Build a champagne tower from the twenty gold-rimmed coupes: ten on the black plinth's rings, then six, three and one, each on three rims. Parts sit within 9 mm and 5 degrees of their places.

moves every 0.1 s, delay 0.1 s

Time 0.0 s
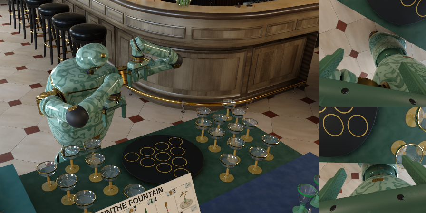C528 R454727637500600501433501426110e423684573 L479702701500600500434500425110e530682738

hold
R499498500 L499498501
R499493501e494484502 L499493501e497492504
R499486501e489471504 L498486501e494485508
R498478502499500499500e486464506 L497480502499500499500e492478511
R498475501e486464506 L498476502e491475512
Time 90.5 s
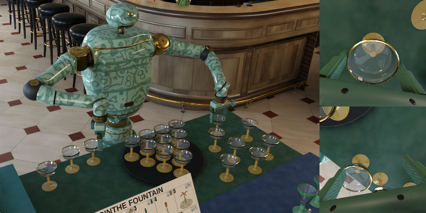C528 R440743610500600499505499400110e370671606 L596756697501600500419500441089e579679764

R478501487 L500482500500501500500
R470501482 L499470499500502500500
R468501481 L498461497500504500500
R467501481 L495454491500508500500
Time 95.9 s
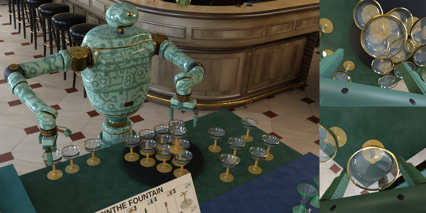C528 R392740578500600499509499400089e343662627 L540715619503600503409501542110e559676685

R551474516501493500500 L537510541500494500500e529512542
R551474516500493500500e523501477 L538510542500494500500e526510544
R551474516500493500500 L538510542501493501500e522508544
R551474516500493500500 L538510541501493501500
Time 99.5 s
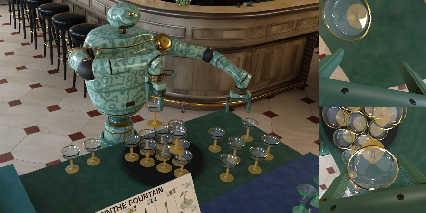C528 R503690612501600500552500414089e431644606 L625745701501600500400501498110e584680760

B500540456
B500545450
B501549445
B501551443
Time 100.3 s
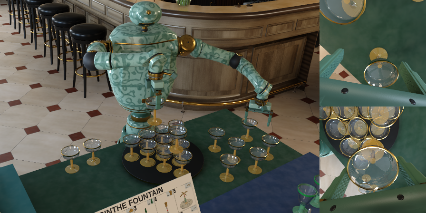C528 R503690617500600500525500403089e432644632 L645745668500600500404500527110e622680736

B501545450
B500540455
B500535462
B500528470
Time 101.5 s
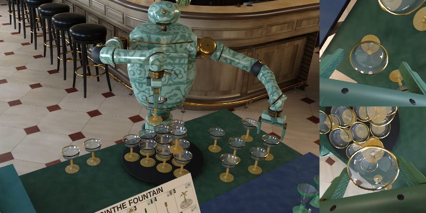C528 R504690621500600500504500400089e438644651 L654745640500600500412500547110e646680711

R511528505500499500500 L508509511
R508531503 L508508510500499500500
R504534502 L505505506500499500500
R502533502500499500500
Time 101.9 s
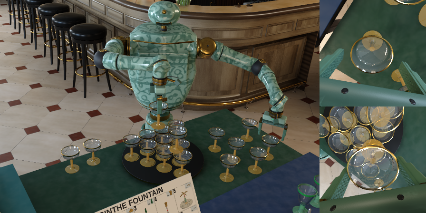C528 R508700622500600500505500400089e441651649 L657748644501600500411500546110e647680714

R501530502
R501525501
R500514501
R499504501
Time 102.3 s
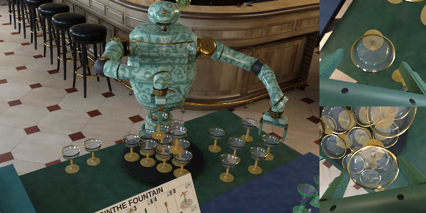C528 R509714622500600500505500400089e441659648 L657749644501600500411500545110e647680714

hold
R500499500
hold
R500501500 L499501501
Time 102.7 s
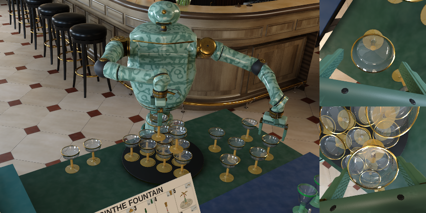C528 R509715622500600500505500400089e441660648 L657749644501600500411500545110e647680714

R502508499501500500500 L499505500
R504516497501500501500 L498510499
R503520497501500501500 L499514499
R501519499 L499514500
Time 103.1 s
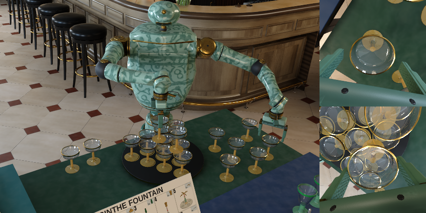C528 R510718621499600501505501400089e443663648 L657751644501600500411500545110e646681714

R500513500 L499510501
R500507501 L500507501
hold
hold
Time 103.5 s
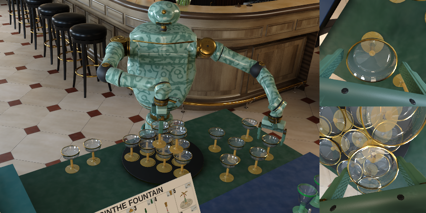C528 R510724621499600501505501400089e444666648 L657756644501600500411501545110e645683713

L499500500
R499502501500500500521 L499500500500500500474
hold
L500499500
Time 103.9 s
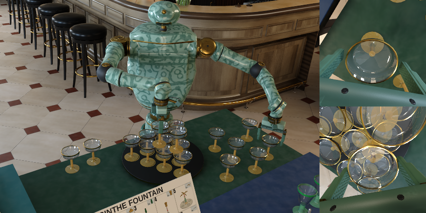C528 R510724621499600501505501400103e443667648 L657756644501600500411501545096e645684713

hold
hold
hold
R500492500 L500491500
R499483500 L500482500
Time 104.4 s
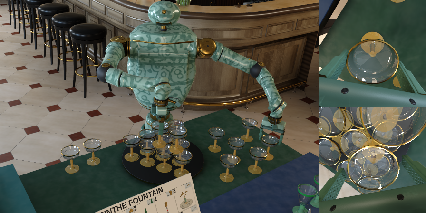C528 R510725621499600501505501400110e443667648 L657756644500600500411500545089e645684713

R496475498 L499470500
R491473495 L496461500
R483479489 L487454499
R476488485 L477451498
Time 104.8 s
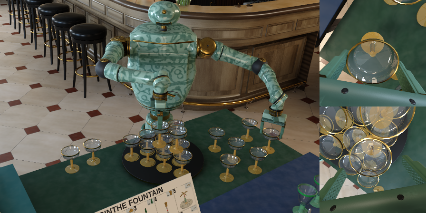C528 R508715619499600501505501400110e442661648 L656743644501600500411501545089e647678714

R472495482 L466454497500500500500
R471499481 L457461496
R472501481 L450471496
R472501481499500500500 L446479495500500500500
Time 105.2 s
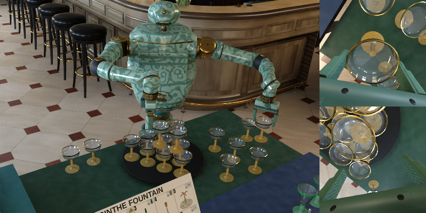C528 R496713612499600502505502400110e435660649 L640726643501600500411501545089e648673715

R471501481 L443485495
R471501481 L441488495
R471501481 L441490495499500501500
R472501481 L440491495
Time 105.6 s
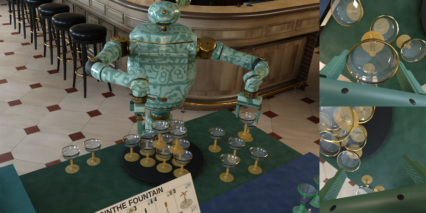C528 R484714604500600501506501400110e430662651 L617720641501600500411501545089e646675708

R472501481 L441492496
R472500481499500500500 L441492496
R471500481 L441492495
R471500481 L441491495
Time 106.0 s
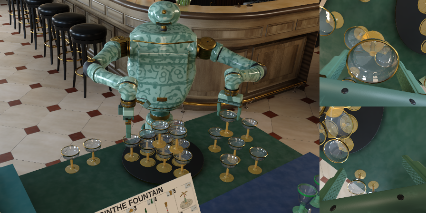C528 R472714596500600501506501400110e427663652 L592717640500600500411500545089e640678694

R471501481 L442492496499501500500e472501462
R472501481499500500500 L443492496e469500462
R472501481 L442492497e466498463
R473503482 L442492496e462494464
